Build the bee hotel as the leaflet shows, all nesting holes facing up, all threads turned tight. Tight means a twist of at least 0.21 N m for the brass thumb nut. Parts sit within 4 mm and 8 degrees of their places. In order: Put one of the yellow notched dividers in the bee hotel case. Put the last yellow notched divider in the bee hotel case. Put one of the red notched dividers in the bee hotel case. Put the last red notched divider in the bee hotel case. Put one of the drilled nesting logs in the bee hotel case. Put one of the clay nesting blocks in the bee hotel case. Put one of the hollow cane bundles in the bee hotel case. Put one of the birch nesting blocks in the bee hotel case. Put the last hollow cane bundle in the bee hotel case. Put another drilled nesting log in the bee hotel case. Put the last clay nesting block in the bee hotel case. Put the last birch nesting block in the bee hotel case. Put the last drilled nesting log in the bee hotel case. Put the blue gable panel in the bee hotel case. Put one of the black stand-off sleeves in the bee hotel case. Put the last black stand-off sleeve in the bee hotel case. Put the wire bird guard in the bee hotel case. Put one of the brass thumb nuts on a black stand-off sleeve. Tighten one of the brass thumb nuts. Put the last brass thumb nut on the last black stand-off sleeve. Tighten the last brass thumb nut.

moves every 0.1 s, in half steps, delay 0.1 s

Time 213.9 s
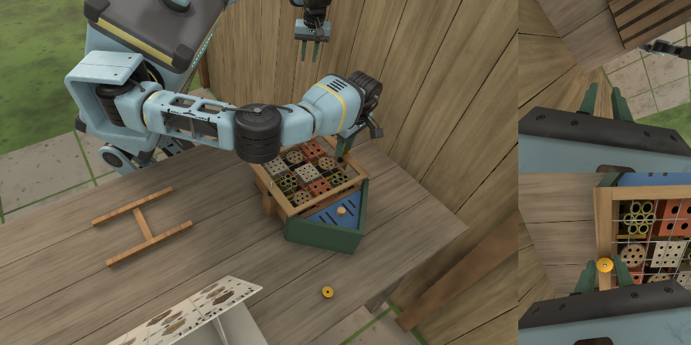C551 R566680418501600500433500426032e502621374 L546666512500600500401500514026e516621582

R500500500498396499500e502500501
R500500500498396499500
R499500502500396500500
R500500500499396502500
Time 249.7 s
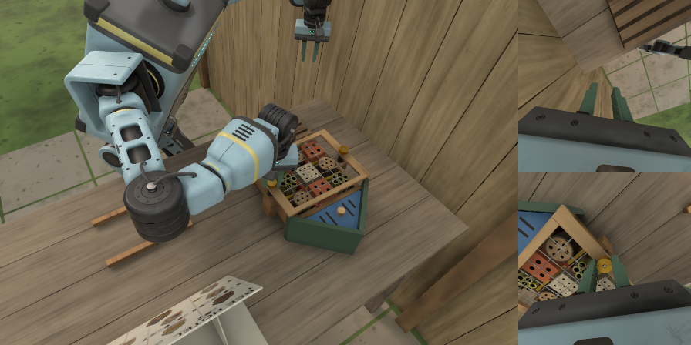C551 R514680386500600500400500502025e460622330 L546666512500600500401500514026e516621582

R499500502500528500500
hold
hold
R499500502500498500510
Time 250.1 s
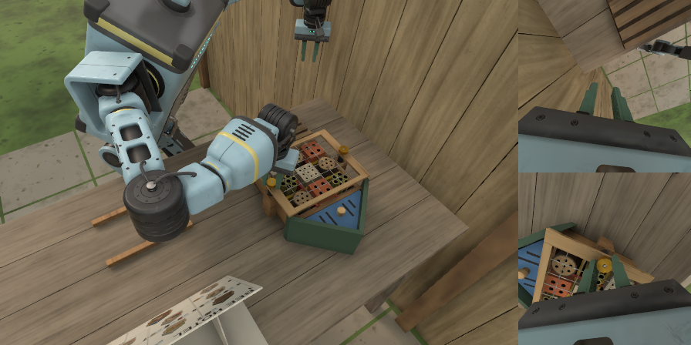C551 R514680386500600500406500533025e460622330 L546666512500600500401500514026e516621582

R499498502500492500507
R499498502500456500500
R500500500501416498500e501498503
R501502498501398498500
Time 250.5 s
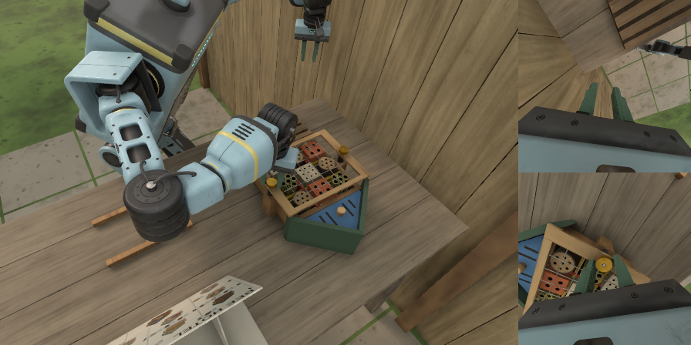C551 R513680386500600500402500520032e460622330 L546666512500600500401500514026e516621582

R501500498500396500500
R500500500500398500500
R502500501500396500500e499498497
R500500500500396500500
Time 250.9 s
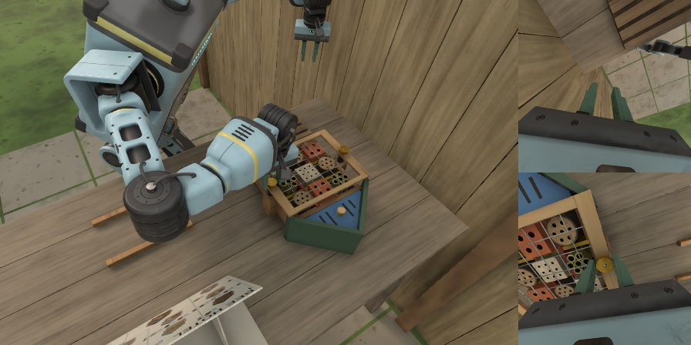C551 R514680386500600501416501446032e460623330 L546666512500600500401500514026e516621582

R500498500500396500500
R500498500501398498500e497500498
R500502500500398500500
R500500500500396500500
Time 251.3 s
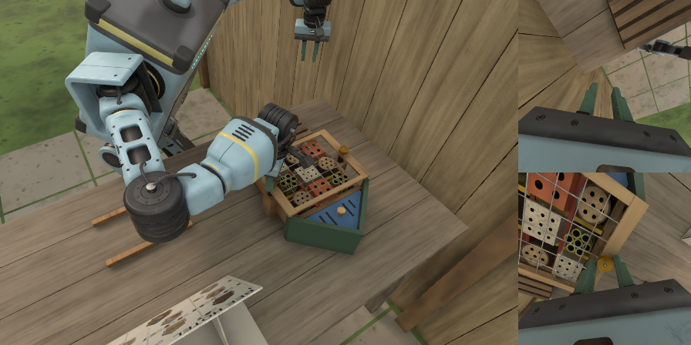C551 R514680386500600501479501402032e460623329 L546666512500600500401500514026e516621582

R500500500500396500500e498498499
R500500500500396500500
R500500500500396500500
R500502500500396500500e502500501
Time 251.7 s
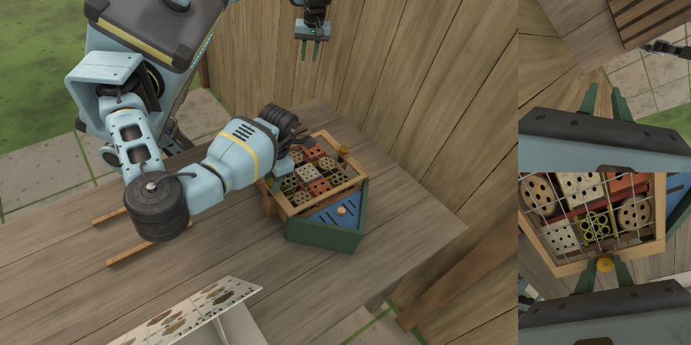C551 R514680386500600501554501416032e460623330 L546666512500600500401500514026e516621582

R500500500501396498500
R500500500501396498500
R498502499500398500500e502498501
R500498500500398500500
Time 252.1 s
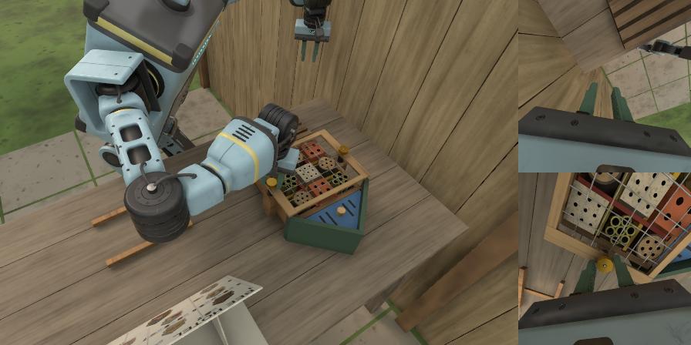C551 R513680386500600501598500479032e460623330 L546666512500600500401500514026e516621582

R502498501500396500500
R500500500501396498500
R498502499501396498500e497500498
R500500500498396499500
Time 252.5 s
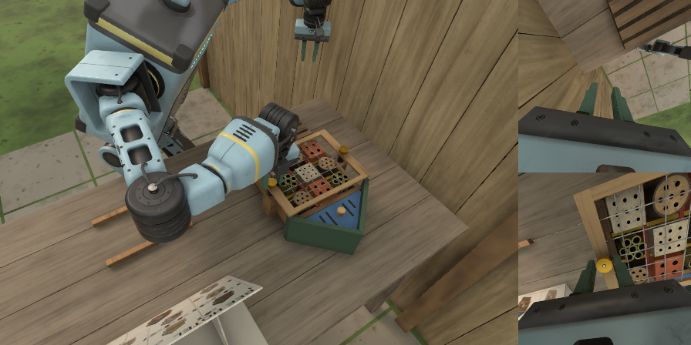C551 R514680386499600500589500546032e461624330 L546666512500600500401500514026e516621582

R500498500498396499500
R502498501500396500500e500498500
R500502500500398500500
R500500500500398500500
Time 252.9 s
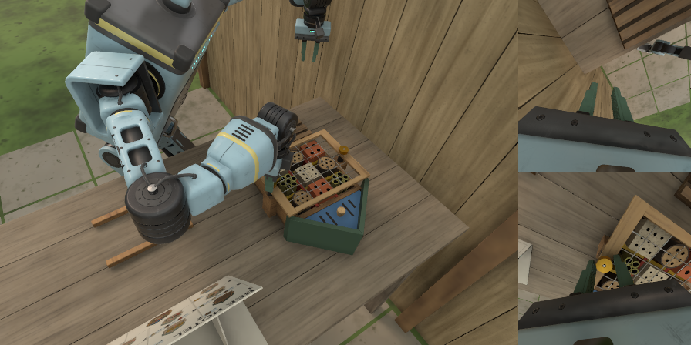C551 R513680386500600499521501598032e461624330 L546666512500600500401500514026e516621582

R498502499500404500500e497502498
R501500498500440500500
R500498500500478500500
hold
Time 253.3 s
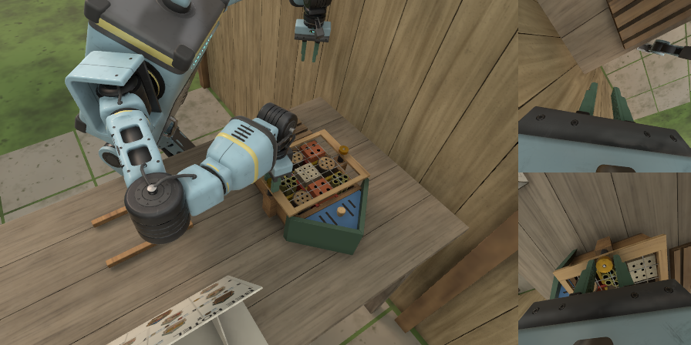C551 R513680386501600499458501591032e461624330 L546666512500600500401500514026e516621582

R500500500500500500489
hold
hold
hold
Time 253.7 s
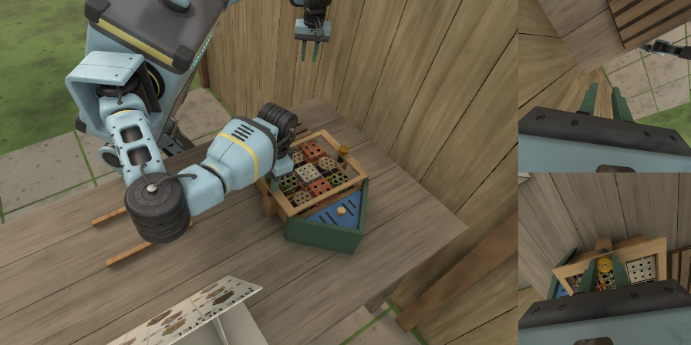C551 R514680386501600499457501590025e461624330 L546666512500600500401500514026e516621582

R500502500500508500494
R500502500502544501500
R500502500502584501500
R500502500500600500500e500496500
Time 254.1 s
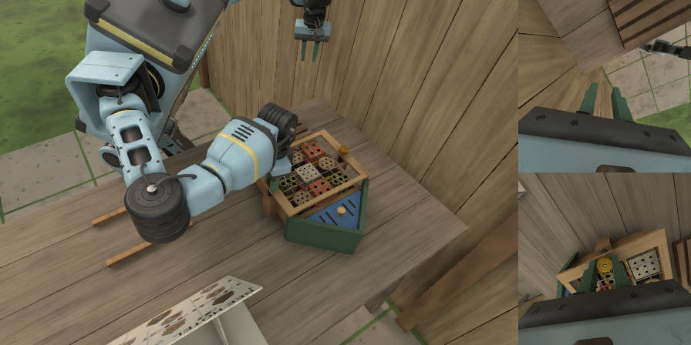C551 R514680386500600500470501595025e460624330 L546666512500600500401500514026e516621582

R499502502500602500500
R499502502500604500500
R500502500500604500500e500498500
R500502500500604500500
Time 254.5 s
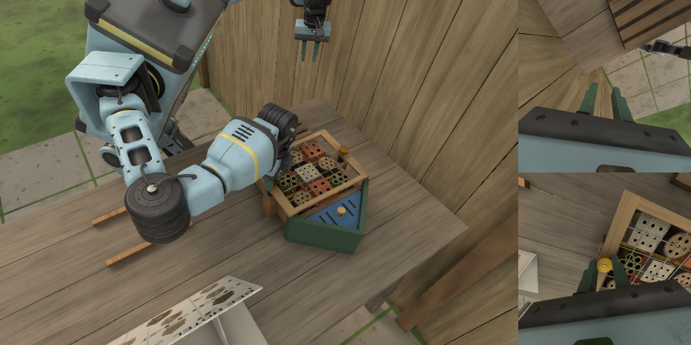C551 R514680386500600500553500585025e461624330 L546666512500600500401500514026e516621582

R499502502500604500500
R499502502500604500500e500498500
R499502502502604501500
R499502502502604501500
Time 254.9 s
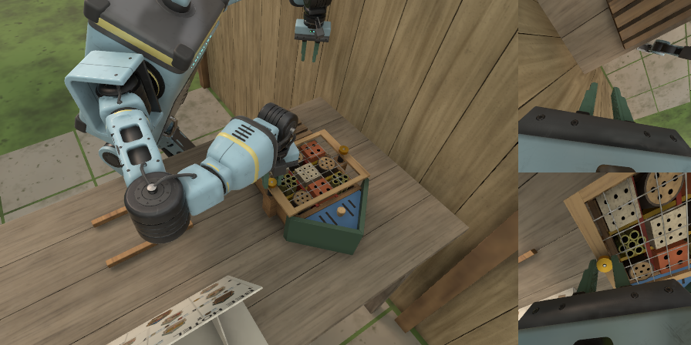C551 R514680386500600500597500522025e460623330 L546666512500600500401500514026e516621582

R499502502500604500500e500498500
R499502502499604502500
R499502502502602501500
R499502502502602501500e498498499
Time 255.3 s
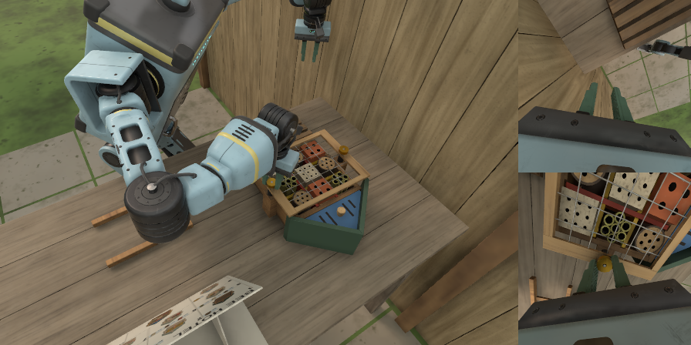C551 R514680386500600500585500447025e460623330 L546666512500600500401500514026e516621582

R499502502502604501500
R499502502502604501500
R499502502502604501500
R499502502502604501500e498498499
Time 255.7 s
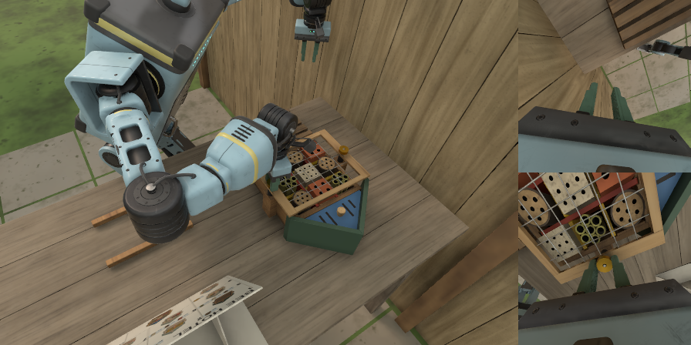C551 R514680386501600500523500403025e460623330 L546666512500600500401500514026e516621582

R499502502502604501500
R499502502502604501500
R499502502502602501500e498498499
R499502502500602500500
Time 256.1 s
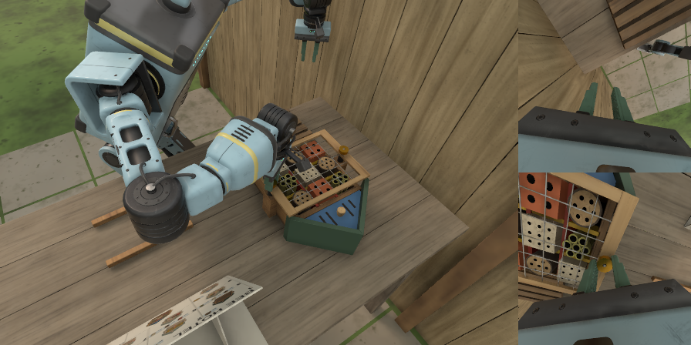C551 R514680386501600500447501415025e460623329 L546666512500600500401500514026e516621582

R499502502500604500500
R499502502502604501500e498498499
R499502502502604501500
R499502502500604500500
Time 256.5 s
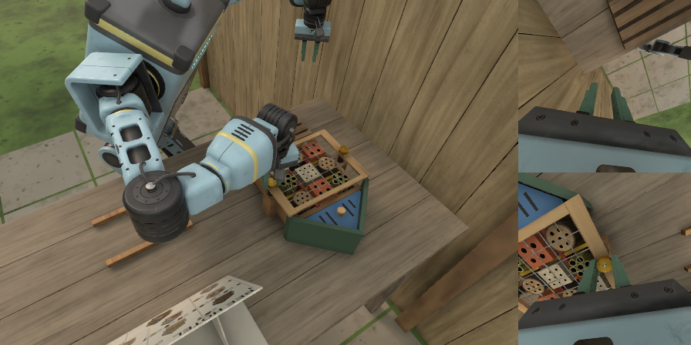C551 R514680386501600500403501477025e460622330 L546666512500600500401500514026e516621582

R499502502500596500500e500500500
R499502502500560500500
hold
hold
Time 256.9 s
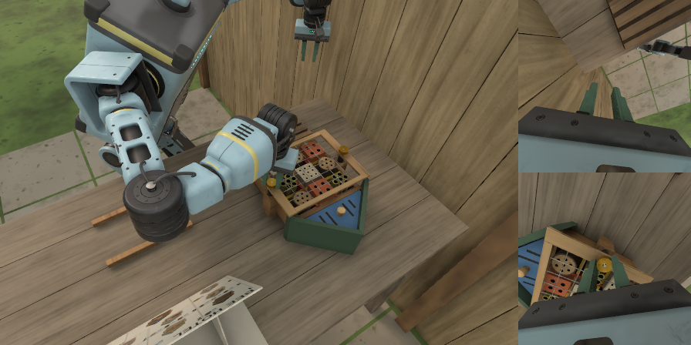C551 R514680386501600500405501533025e460622330 L546666512500600500401500514026e516621582

hold
R500500500500500500500
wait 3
R500500500500500500510
R500500500500500500507
hold
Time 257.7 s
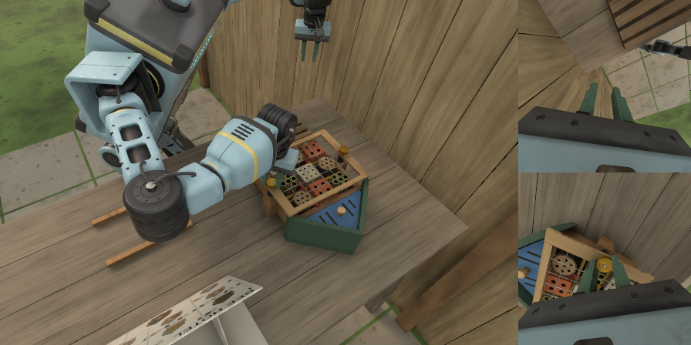C551 R514680386501600500406501533032e460622330 L546666512500600500401500514026e516621582

R500502500
R500502500500496500500
R500500500500464500500
R500500500500424500500
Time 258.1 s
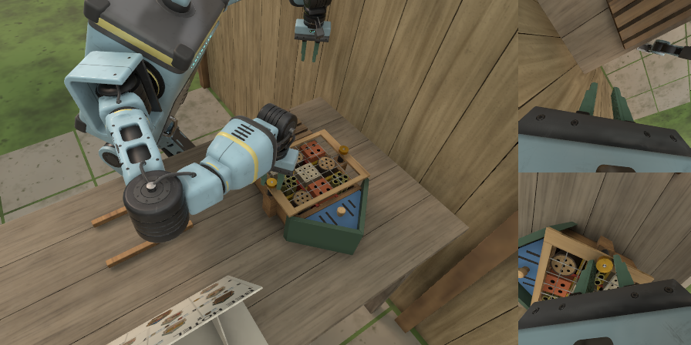C551 R514680386501600500404501529032e460622330 L546666512500600500401500514026e516621582

R500500500500402500500
R500500500500396500500e500498500
R500500500499396502500
R500498500499396502500
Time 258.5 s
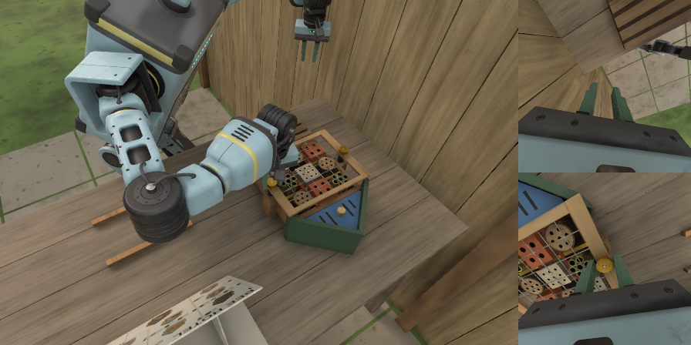C551 R513680386501600500410501457032e460623329 L546666512500600500401500514026e516621582

R502500501500398500500e500498500
R502500501500398500500
R500500500498396499500
R500500500498396499500e500500500
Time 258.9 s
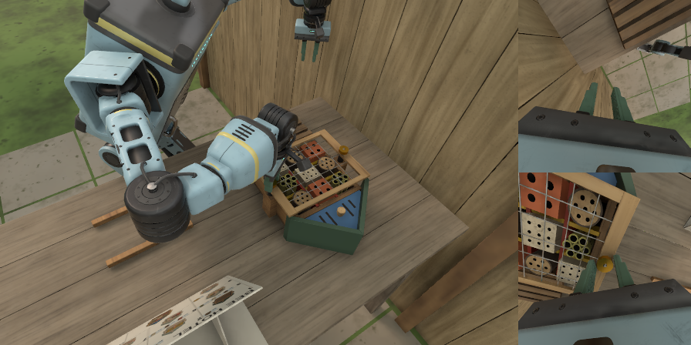C551 R514680386500600499466500406032e461623330 L546666512500600500401500514026e516621582

R500500500500396500500
R500500500499396502500
R500500500499396502500e502496501
R500500500500396500500
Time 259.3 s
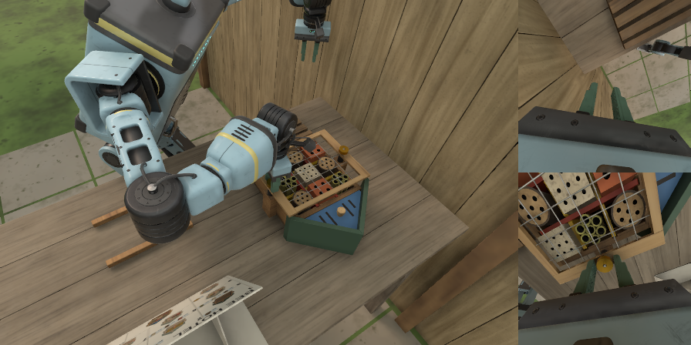C551 R514680386501600499542499409032e461623330 L546666512500600500401500514026e516621582

R500500500500396500500
R500502500500396500500
R500500500500398500500e498498499
R500500500498398499500
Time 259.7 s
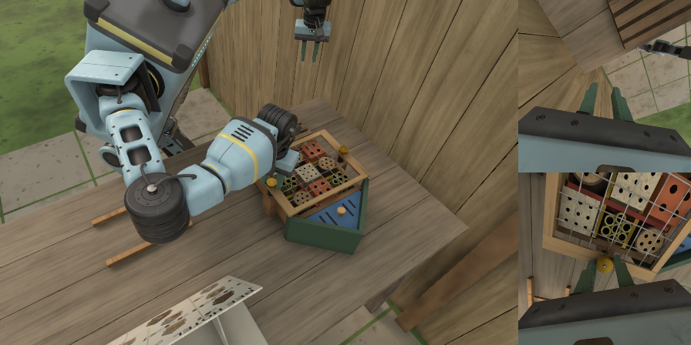C551 R514680386501600500594499466032e460624330 L546666512500600500401500514026e516621582

R500500500498396499500
R500500500500396500500
R500500500500396500500e498498499
R500500500498396499500
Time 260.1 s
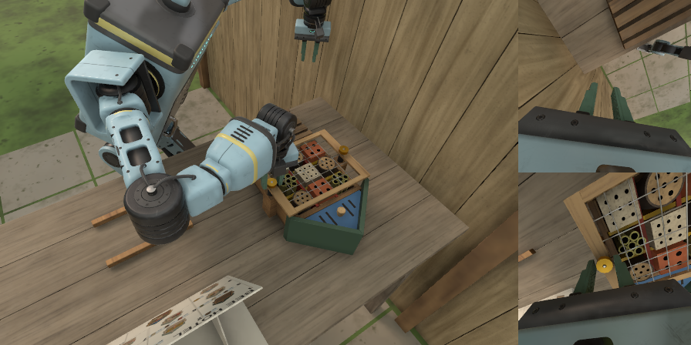C551 R514680386501600500591499542032e460624329 L546666512500600500401500514026e516621582

R500500500498396499500
R500500500499398502500e502496501
R500500500499398502500
R500500500500396500500
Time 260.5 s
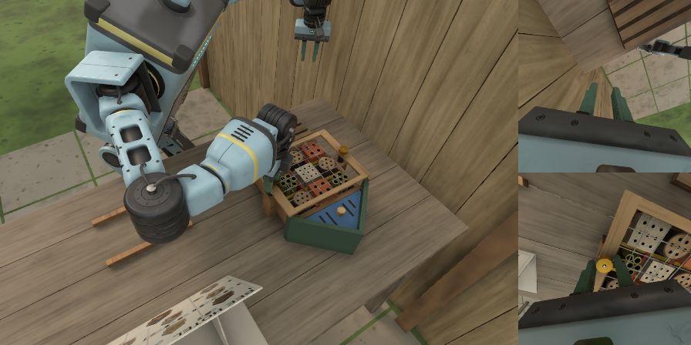C551 R514680386501600500535500594032e460624330 L546666512500600500401500514026e516621582

R500502500500396500500
R500498500500400500500e500498500
R500498500500432500500
R500500500500472500500
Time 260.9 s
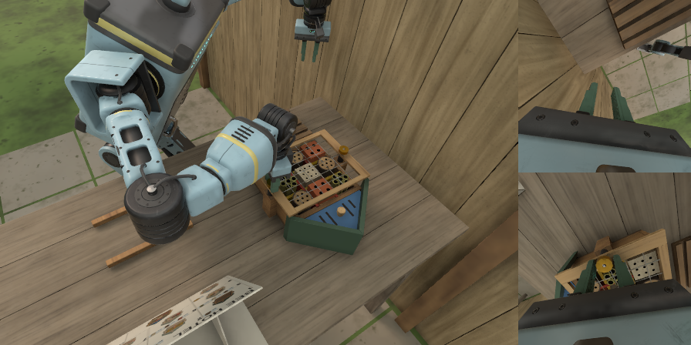C551 R514680386501600500462500593032e460624330 L546666512500600500401500514026e516621582

hold
R500500500500500500479
hold
hold
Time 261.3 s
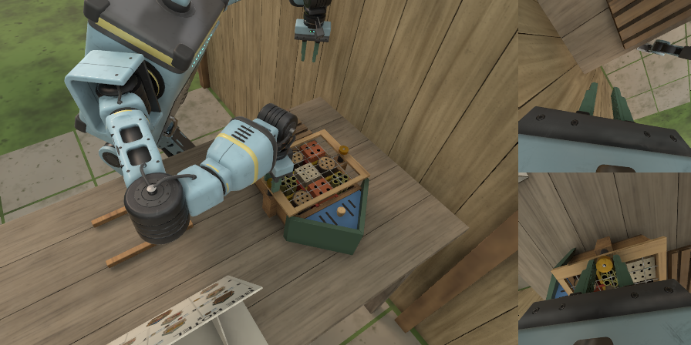C551 R514680386501600500456500590032e460624330 L546666512500600500401500514026e516621582

hold
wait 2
R500500500500546500500
R500500500500590500500
R500500500500604500500e500496500
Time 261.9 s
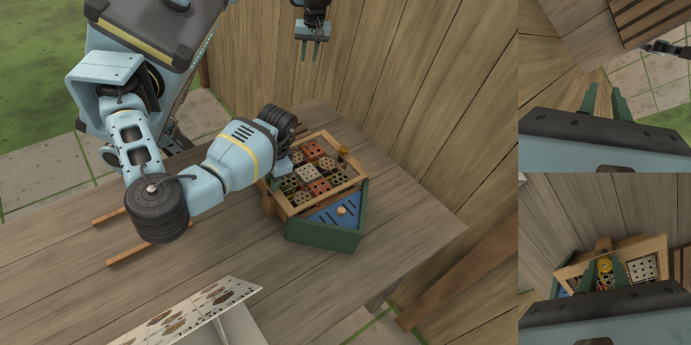C551 R514680386501600500469500595025e460624330 L546666512500600500401500514026e516621582

R499500502500604500500
R499500502500606500500
R499500502500606500500e502496501
R499500502500606500500
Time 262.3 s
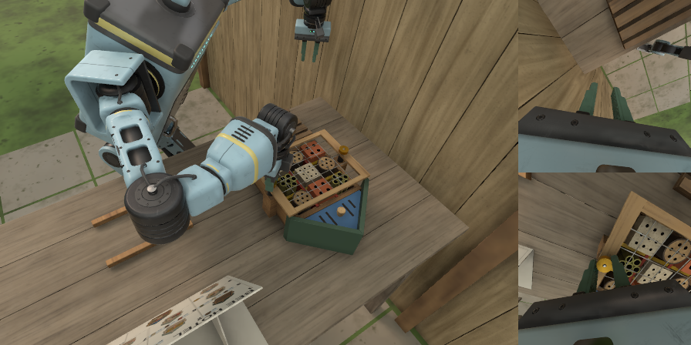C551 R514680386501600500537500593025e460624330 L546666512500600500401500514026e516621582

R499500502500606500500
R499500502500606500500
R499500502502606501500e498496499
R499500502503606499500
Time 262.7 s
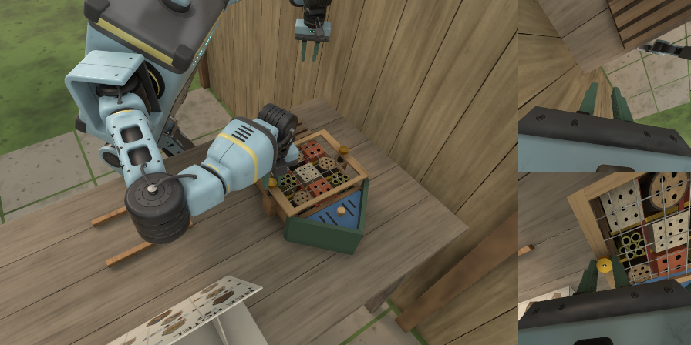C551 R514680386500600499596500529025e461624330 L546666512500600500401500514026e516621582

R499500502500606500500
R499500502500606500500e500498500
R499500502500606500500
R499500502502606501500
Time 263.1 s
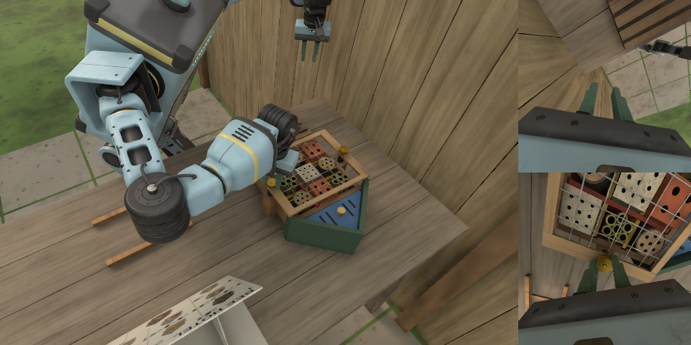C551 R514680386500600500587499451025e460623330 L546666512500600500401500514026e516621582

R499500502502606501500e498498499
R501500503500606500500
R501500503501606498500
R501500503503606499500e497500498
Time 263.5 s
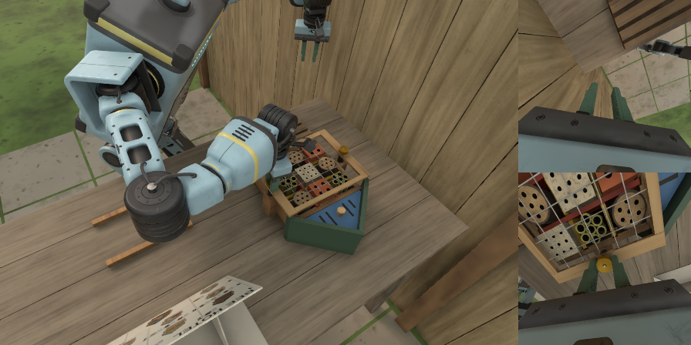C551 R513680386500600500525500403025e460623330 L546666512500600500401500514026e516621582

R500500500502600501500
R500500500502574501500
R500500500500544500500
R502500501501530498500
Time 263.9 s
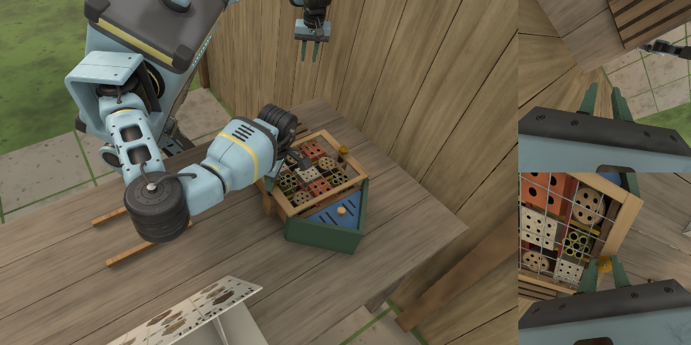C551 R513680386500600500457500410025e460623330 L546666512500600500401500514026e516621582

R502500501501528498500
R500500500500528500500
R500500500500528500500e498494499
R500500500500528500500
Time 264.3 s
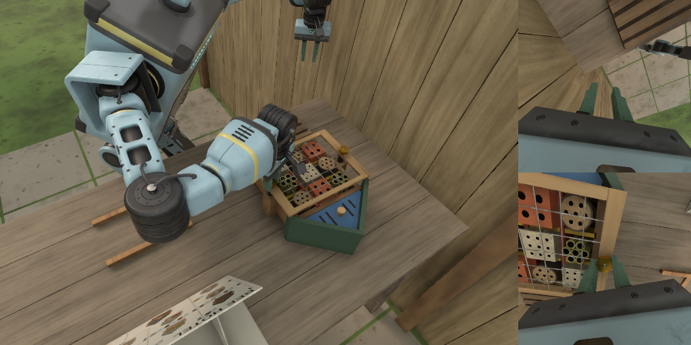C551 R514680386500600500438500421025e460623330 L546666512500600500401500514026e516621582

R500500500500528500500
R500500500500528500500
R500500500501528498500
R500500500501522498500
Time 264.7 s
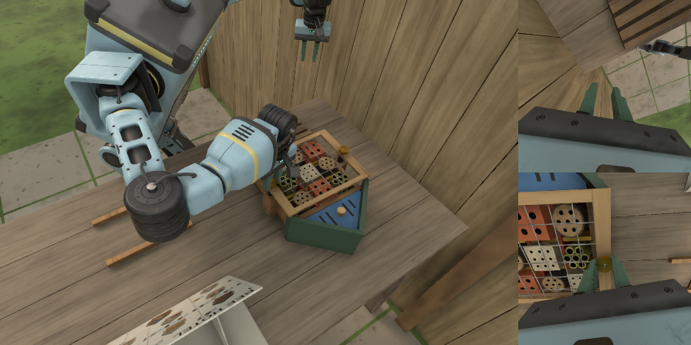C551 R514680386500600500424500435025e460623330 L546666512500600500401500514026e516621582

R500500500500514500500
R500500500500510500500
R500500500500498500500
hold
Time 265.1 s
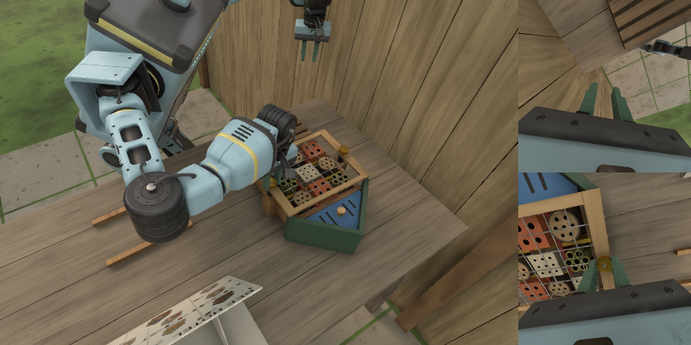C551 R514680386501600500417501444025e460623330 L546666512500600500401500514026e516621582

hold
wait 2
R500500500500504500500
R500500500500510500500
R500500500500510500500
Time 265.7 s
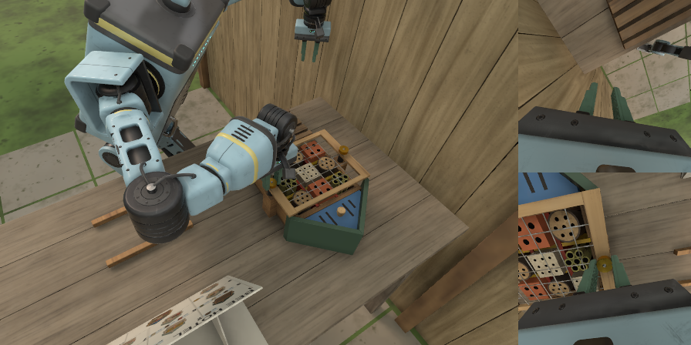C551 R513680386501600500417501444025e460623330 L546666512500600500401500514026e516621582

hold
hold
R500500500500504500515
hold
R500500500500502500500
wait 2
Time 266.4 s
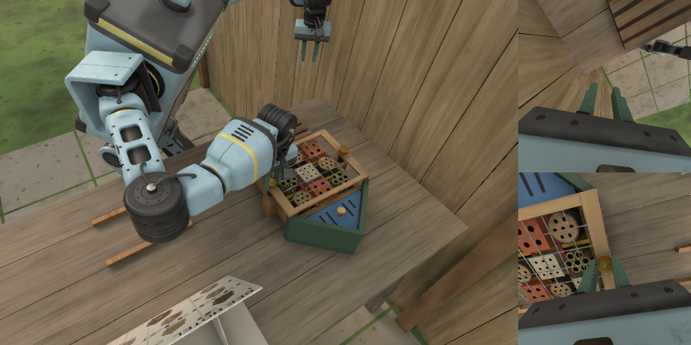C551 R513680386501600500415501447025e460623330 L546666512500600500401500514026e516621582

hold
hold
hold
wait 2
R500474500
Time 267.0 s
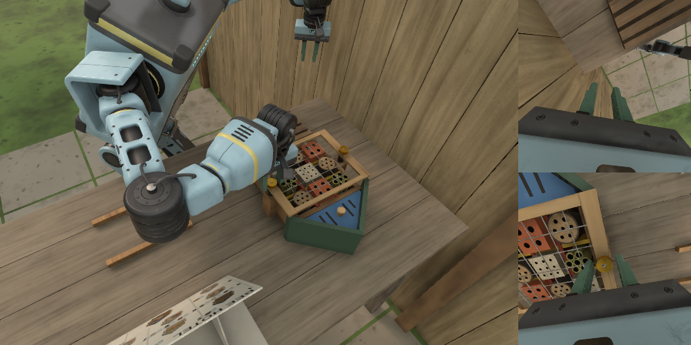C551 R513680386501600500415501448040e460623330 L546666512500600500401500514026e516621582

R494448501500500500504
R472434506
R445432512500500500504
R424438516e465472488
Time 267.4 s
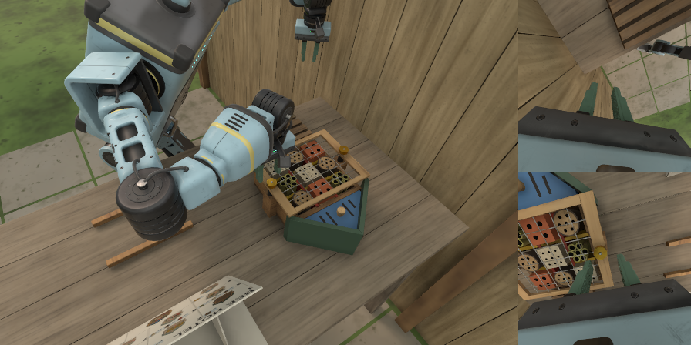C551 R509669387501600500415501448048e459620329 L546666512500600500401500514026e516621582

R416450518e463476491
R427464518e471482494
R447476514
R472488506
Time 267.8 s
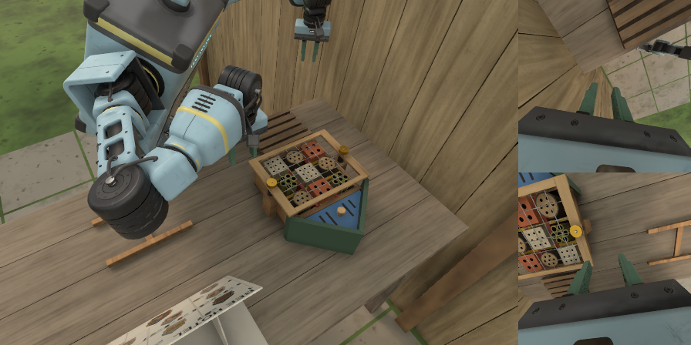C551 R493659391502600500415501448048e451615327 L546666512500600500401500514026e516621582

R490498501
hold
R500500500
hold
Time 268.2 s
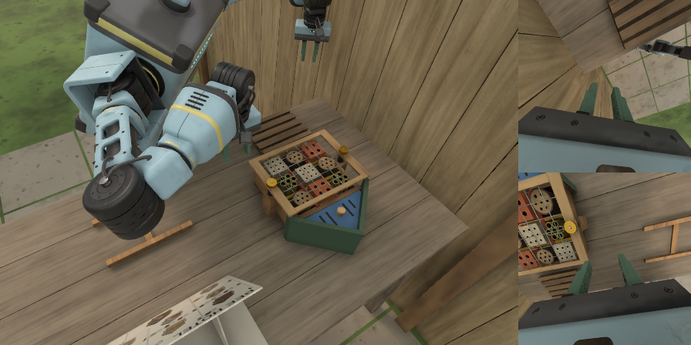C551 R491658391501600500415501448048e450614326 L546666512500600500401500514026e516621582

hold
hold
hold
hold
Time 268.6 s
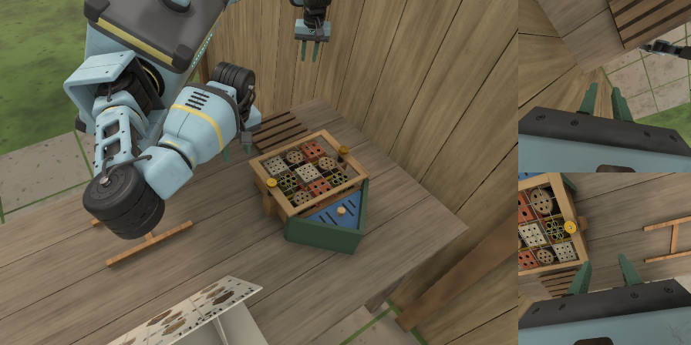C551 R491658391501600500415501448048e450614326 L546666512500600500401500514026e516621582

hold
